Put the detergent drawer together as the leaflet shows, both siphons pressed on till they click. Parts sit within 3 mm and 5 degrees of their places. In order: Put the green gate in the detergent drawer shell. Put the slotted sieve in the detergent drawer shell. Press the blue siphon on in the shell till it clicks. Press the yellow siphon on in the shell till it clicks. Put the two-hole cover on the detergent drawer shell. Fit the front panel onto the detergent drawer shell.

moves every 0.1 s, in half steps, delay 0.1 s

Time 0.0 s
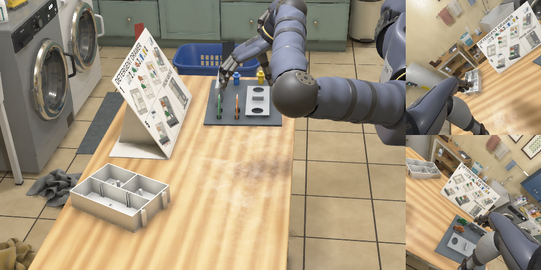C531 R552683699500600500401500515096t515488623i521606624m504606625r487607622l472604602e650623728 L521677606500600500599500485096t515512623i521394624m504394625r487393622l472396602e539644522

hold
B500500503
B500500511
B500500523
L500500497 B500500535
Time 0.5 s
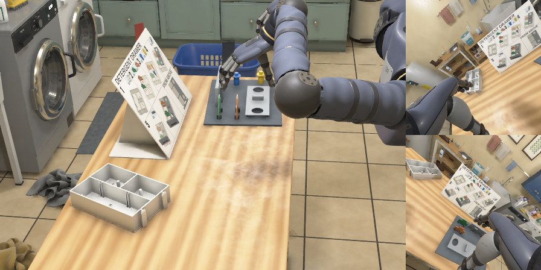C531 R550683697500600500401500513096t515488623i521606624m504606625r487607622l472604602e648623728 L521677603500600500599500487096t515512623i521394624m504394625r487393622l472396602e540644521

L499500496 B500500546
R499500496 B500500555
R499498496 L499500496 B500500562
B500500569
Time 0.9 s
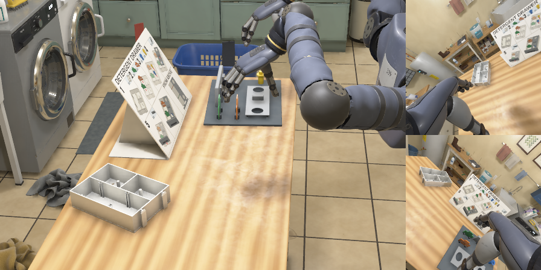C531 R538683683500600500400500499096t515488623i521606624m504606625r487607622l472604602e632623728 L522677586500600500600500501096t515512623i521394624m504394625r487393622l472396602e552644509

R499500498 B500500574
B500500578
B500500580
B500500580
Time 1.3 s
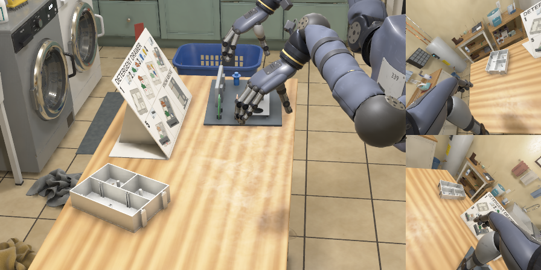C531 R522683659500600500403500477096t515488623i521606624m504606625r487607622l472604602e605623724 L529677561500600500597500523096t515512623i521394624m504394625r487393622l472396602e574644492

B500500578
B500500574
B500500569
B500500562
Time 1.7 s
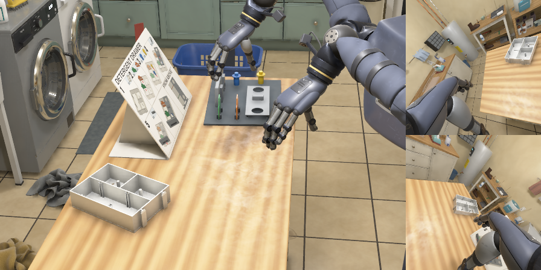C531 R513683631500600500411500455096t515488623i521606624m504606625r487607622l472604602e579623713 L542677537500600500589500545096t515512623i521394624m504394625r487393622l472396602e602644481

B500500555
B500500545
R500500503 B500500535
R501500504 L500498503 B500500524
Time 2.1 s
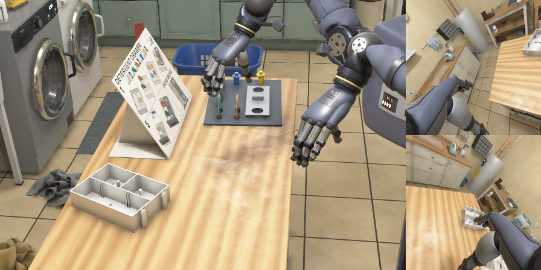C531 R511683611500600500418500442096t515488623i521606624m504606625r487607622l472604602e561623701 L553677523500600500582500558096t515512623i521394624m504394625r487393622l472396602e623644476

B500500512
R501500504 L498500504 B505500503
B518500499
B532500499
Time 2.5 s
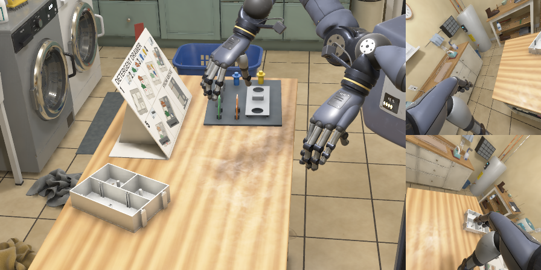C531 R510682607500600500420500440096t515488623i521606624m504606625r487607622l472604602e557623698 L555676520500600500580500561096t515512623i521394624m504394625r487393622l472396602e628644475

B538500499
B534500500
R498500497 B520500500
hold
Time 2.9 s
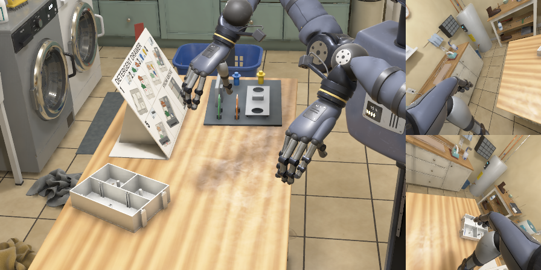C531 R496684597501600501420501440096t515488623i521606624m504606625r487607622l472604602e546623689 L541678510501600501580499561096t515512623i521394624m504394625r487393622l472396602e616644467

hold
hold
hold
hold
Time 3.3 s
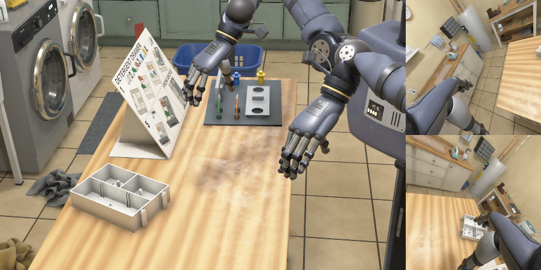C531 R499682600499600499420499440096t515488623i521606624m504606625r487607622l472604602e545623689 L545676512499600499580501560096t515512623i521394624m504394625r487393622l472396602e615644466

hold
hold
hold
hold
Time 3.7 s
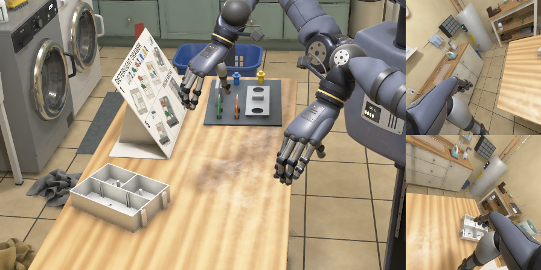C531 R497683598500600500420500440096t515488623i521606624m504606625r487607622l472604602e544623688 L542677510500600500580500560096t515512623i521394624m504394625r487393622l472396602e615644466

R501504502 L501504502
R495518496e500514500 L496518495e500516500
R496530495e500530500 L496530495e500530500
R500538500e500540500 L499540498e500540500
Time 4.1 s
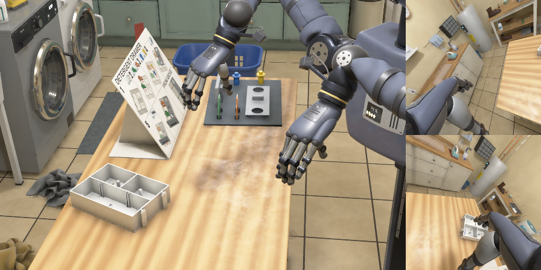C531 R497685598500600500420500440096t515488623i521606624m504606625r487607622l472604602e544624688 L543679511500600500580500560096t515512623i521394624m504394625r487393622l472396602e615646466

R502546503e498542501 L501546502e499544498
R501548502e497542500 L502548503e499544498
R500544500e499540498 L500544500e500542500
R499542498e500540500 L499542498e500540500
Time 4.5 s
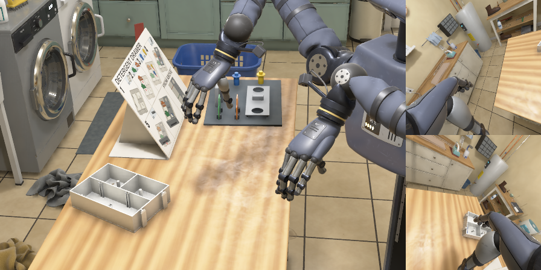C531 R498695598500600500420500440096t515488623i521606624m504606625r487607622l472604602e544633688 L543689511500600500580500560096t515512623i521394624m504394625r487393622l472396602e615655466

R502540499e500540500 L502542499e500540500
R503538500e500540500 L503538500e500540500
R501538502e500540500 L500538500e500540500
R500538500e500540500 L500536500e500538500
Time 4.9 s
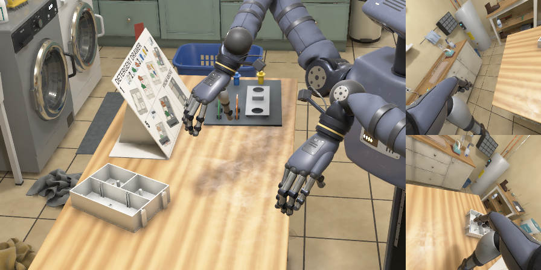C531 R498704598500600500420500440096t515488623i521606624m504606625r487607622l472604602e544641688 L543698511500600500580500560096t515512623i521394624m504394625r487393622l472396602e615663466

R499538498e500540500 L500538500e500538500
R500540500e500540500 L500540500e500540500
R500538500e502540499 L500540500e500540500
R500540500e502542499 L500540500e500542500
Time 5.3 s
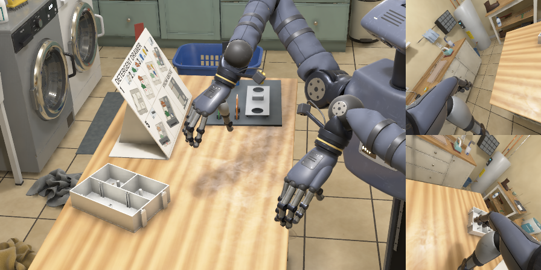C531 R497712598500600500420500440096t515488623i521606624m504606625r487607622l472604602e544650688 L543706511500600500580500560096t515512623i521394624m504394625r487393622l472396602e615672466

R500540500e500544500 L500540500e500542500
R500536500e501542502 L500536500e500538500
R500524500e503534500 L500524500e500530503
L500510500
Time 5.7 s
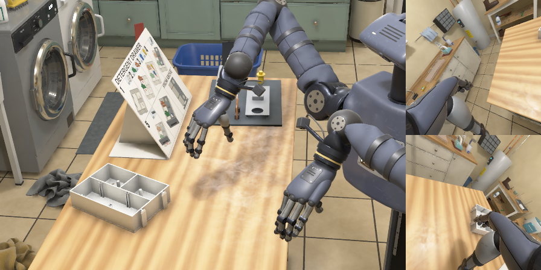C531 R497720598500600500420500440096t515488623i521606624m504606625r487607622l472604602e544659688 L543714511500600500580500560096t515512623i521394624m504394625r487393622l472396602e615681466

hold
hold
hold
hold
R500502500
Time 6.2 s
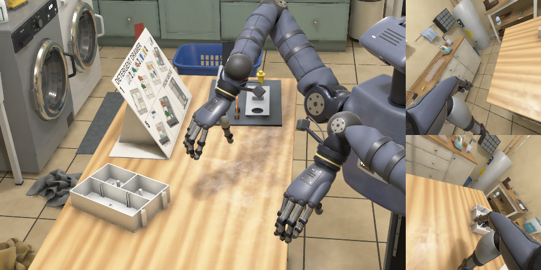C531 R497721598500600500420500440096t515488623i521606624m504606625r487607622l472604602e545661688 L543715511500600500580500560096t515512623i521394624m504394625r487393622l472396602e615682466

Rr500499500
Ri501500500m501500500r500482501l500495503
Ri502500500r501452490l503467506
Rm502500500r502437461l507440489
Ri502500500r502455449l507442460
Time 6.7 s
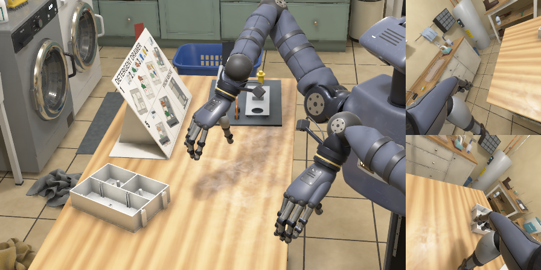C531 R497721598500600500420500440096t515488623i522605624m505606625r488586622l472595607e544661688 L543715511500600500580500560096t515512623i521394624m504394625r487393622l472396602e615683466

Rr502481459l502469454
Rr501497482l501494468
Rr500499496l501501491
R501500502t500503501i500494501m500497500r500500495l501500496
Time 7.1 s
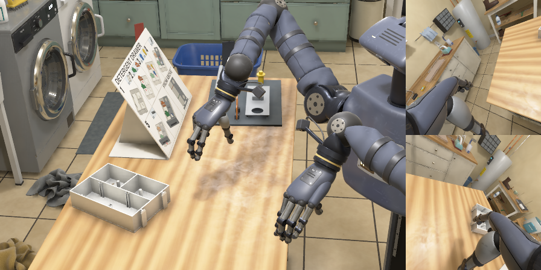C531 R497721598500600500420500440096t515488623i524605624m506606625r490540571l478539564e544661688 L543715511500600500580500560096t515512623i521394624m504394625r487393622l472396602e615683466

R502502519500504500500t500511501i500485501m500488500
R503502540500508500500t500511501i500486501m500488500
R504502570500514500500t500512500i500489500m500488500 L501500502
R505502592500518500500t500511500i500489500m500488500
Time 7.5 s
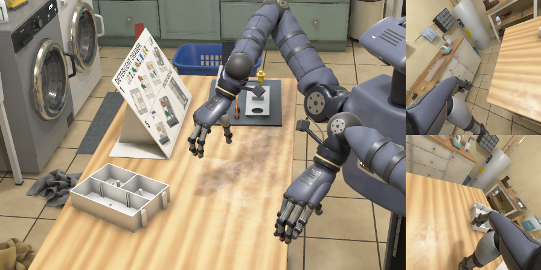C531 R498721602500600500419500442082t515497625i524592626m506597625r490540566l479539560e547663691 L543715511500600500580500560096t515512623i521394624m504394625r487393622l472396602e615683466

R505504605500520500500t500513500i500489500m500488500e601520543
R507504611502520499500t500514500i500489500m500488500e611516533
R507504614503522500500t500512500i500488500m500488500e601540536
R505502615503522500500t500510500i500488500m500488500e582572541
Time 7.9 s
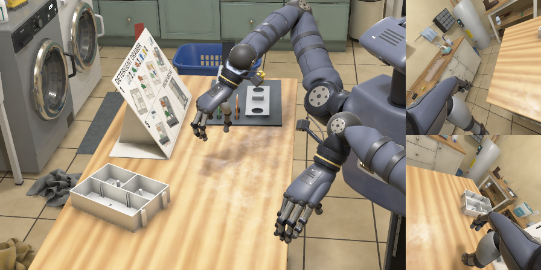C531 R499722623500600499411500454055t515511624i524580626m506583625r490540566l479539560e568669701 L543715511500600500580500560096t515512623i521394624m504394625r487393622l472396602e615683466

R505504615502522499500t500509500i500494500m500488500e569588538
R506506616502522499500t500508500i500495500m500495500e561590526
R505504615503522500500t500503500m500496500e556590520
R505502615503522500500t500503500e543592513
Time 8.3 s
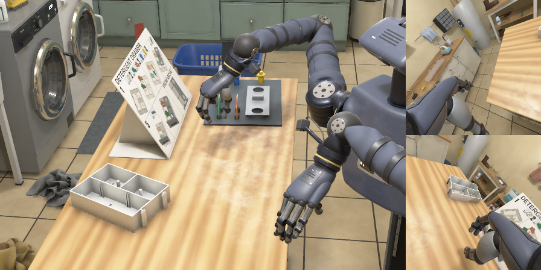C531 R500723648500600499405500469031t515523624i524569626m506569625r490540566l479539560e584686708 L543715511500600500580500560096t515512623i521394624m504394625r487393622l472396602e615683466

R505504615502524499500t500503499i500497499m500496499e532596508
R506504616502524499500t500502500i500500499m500499500e522590503
R506504616503522500500i500501500e510588497
R506502616503522500500e501582494
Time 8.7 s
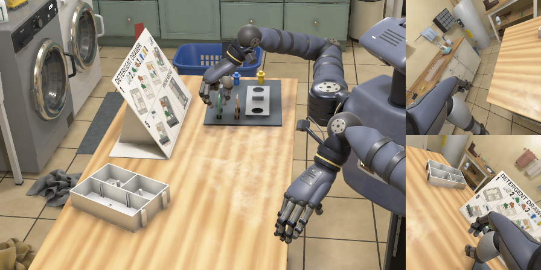C531 R502724672500600499401500485024t515526624i524566625m506566625r490540566l479539560e592706710 L543715511500600500580500560096t515512623i521394624m504394625r487393622l472396602e615683466

R505502615502522499500e492574493
R505504615503524498500e501548494
R505510608504524499500e506522495
R506514596503522500500e501528494
